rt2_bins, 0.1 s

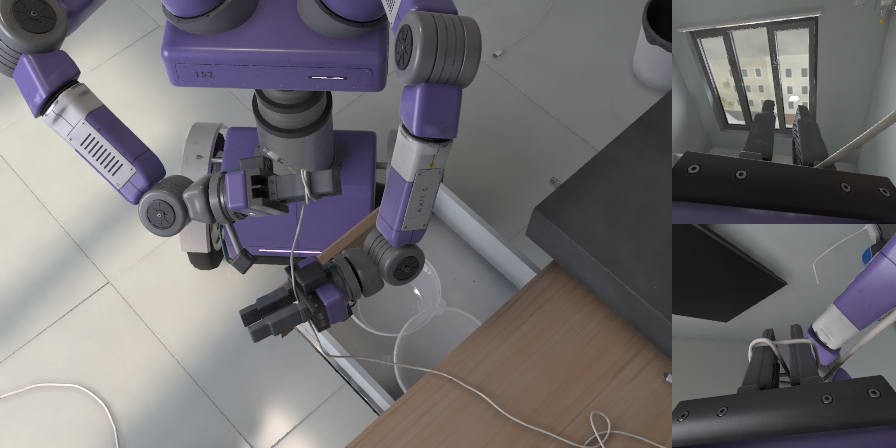R 502 121 437, -2 96 28, -40 25 -88, 16. L 624 19 261, 52 -85 0, 82 50 27, 22. Camera 1111 191 1410, -49 -5 -87, -6 100 -3

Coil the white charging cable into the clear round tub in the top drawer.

0 128 128 130 128 103 121 103 128 128 128 128 128 128 195
